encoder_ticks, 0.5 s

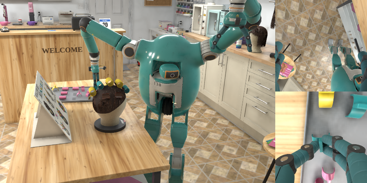R joints 6 121 -128 115 72 39 -32, -170 -564 49, -1 1 -100, 84 55 0, 3, tips 0 -11 146, 12 9 148, -12 10 147. L joints 142 70 -98 66 -59 115 -63, 468 315 496, 0 0 -100, 0 -100 0, 126, tips 0 75 145, 12 -74 147, -12 -74 147. Torso joints 468. Base. Camera 1745 197 722, -92 -21 -34, -23 97 2
2122,3421,597,3360,2866,2490,1690,3,0,-11,146,12,9,148,-12,10,147,3659,2848,933,2804,1371,3356,1334,126,0,75,145,12,-74,147,-12,-74,147,468,0,0,2048

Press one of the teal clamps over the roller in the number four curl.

2089,3479,607,3375,2791,2517,1742,0,0,1,140,12,1,143,-12,1,143,3658,2848,932,2804,1371,3356,1334,126,0,75,145,12,-74,147,-12,-74,147,468,0,0,2048
